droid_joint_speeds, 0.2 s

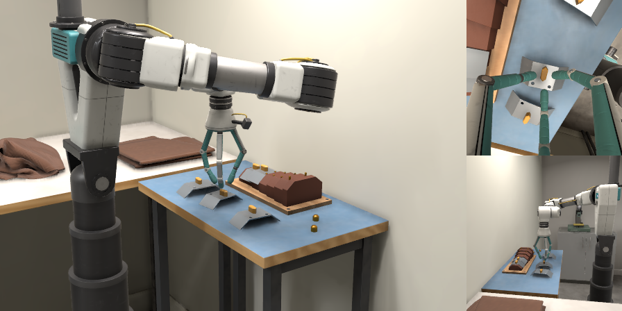R joints 80 25 -98 131 74 -88 -67, 371 29 913, 0 0 -100, -100 10 0, 32, tips 0 -22 199, 19 11 200, -19 11 199. Torso joints 412. Camera -468 -1450 1486, 49 83 -28, 86 -51 -1

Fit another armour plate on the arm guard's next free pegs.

[0.00, 0.00, 0.00, 0.00, 0.00, 0.00, 0.00, 0.82, 0.000, 0.000, 0.000, 0.000, 0.000, 0.000, 0.000, 0.000, 0.000, 0.000]
